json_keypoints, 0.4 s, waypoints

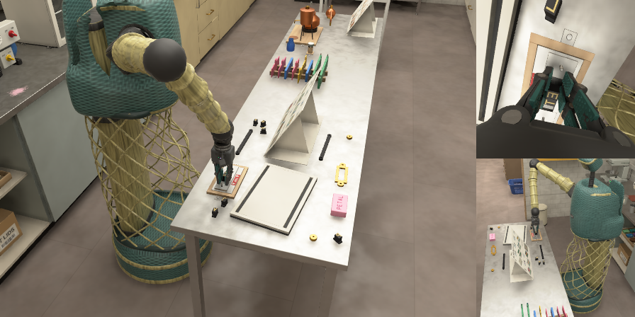R 445 -350 43, 1 -1 -100, -99 13 -1, 21. Base. Camera 734 -1677 1149, -14 79 -60, 99 17 -1
{"arm": {"points": [443.9, -349.0, 163.1, 465.3, -352.5, 43.3, 424.8, -347.1, 42.9]}, "base": [0.0, 0.0, 0.000]}

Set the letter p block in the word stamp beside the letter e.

{"arm": {"points": [444.4, -349.3, 162.2, 474.1, -353.8, 42.5, 416.5, -346.1, 42.0]}, "base": [0.1, 0.0, 0.000]}
